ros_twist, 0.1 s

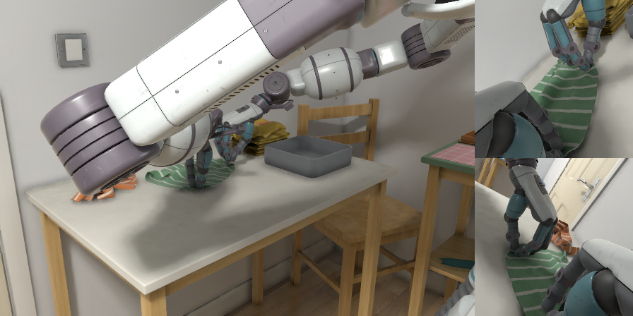R 693 -193 49, 10 19 -98, 47 85 21, 0, tips 20 50 150, 32 65 155, 5 64 154. L 663 -25 18, 7 -5 -100, -84 54 -8, 0, tips 22 -53 149, 30 -70 153, 6 -72 153. Camera -118 753 439, 61 -73 -30, -77 -64 0

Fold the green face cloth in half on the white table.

right_twist: {linear: {x: 0.000, y: 0.000, z: 0.000}, angular: {x: 0.00, y: 0.00, z: 0.00}}
right_gripper: {position: 0.000}
right_thumb: {thumb_x: 0.008, thumb_y: 0.028, thumb_z: -0.004}
right_index: {index_x: -0.010, index_y: -0.028, index_z: 0.001}
right_middle: {middle_x: 0.000, middle_y: -0.017, middle_z: -0.001}
left_twist: {linear: {x: -0.018, y: 0.005, z: -0.006}, angular: {x: 0.00, y: 0.00, z: 0.00}}
left_gripper: {position: 0.000}
left_thumb: {thumb_x: 0.000, thumb_y: 0.000, thumb_z: 0.000}
left_index: {index_x: 0.001, index_y: 0.013, index_z: 0.002}
left_middle: {middle_x: 0.000, middle_y: 0.012, middle_z: 0.001}
